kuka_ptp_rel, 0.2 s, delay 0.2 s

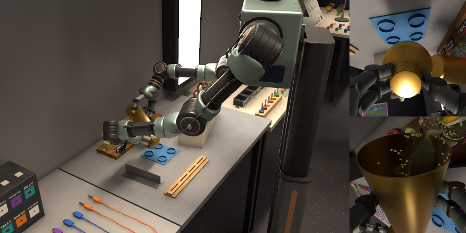R joints 16 16 69 60 -73 113, 568 -214 137, 31 64 -70, -48 -53 -70, 63, tips 0 -41 145, 12 40 146, -12 40 146. L joints 30 -8 45 47 -93 147, 489 -25 141, -28 -78 -56, 88 -44 19, 30, tips 0 23 145, 12 -24 147, -12 -23 147. Torso joints 943. Base. Camera 102 1249 970, 18 -86 -48, -98 -20 0

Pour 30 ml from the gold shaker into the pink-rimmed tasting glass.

R: GRIP(48.4)
L: GRIP(14.7)
